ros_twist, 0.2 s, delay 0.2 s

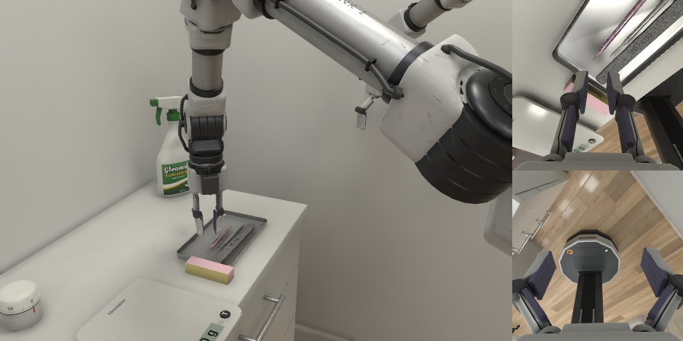R 660 -97 199, 0 0 -100, 0 -100 0, 96. L 538 395 74, 0 0 -100, -14 -99 0, 22. Camera -212 604 511, 85 -36 -38, -38 -93 1

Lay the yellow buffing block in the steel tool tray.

right_twist: {linear: {x: -0.001, y: 0.002, z: 0.001}, angular: {x: 0.00, y: 0.00, z: 0.00}}
right_gripper: {position: 0.096}
left_twist: {linear: {x: -0.060, y: 0.018, z: -0.014}, angular: {x: -0.01, y: 0.00, z: 0.97}}
left_gripper: {position: 0.048}
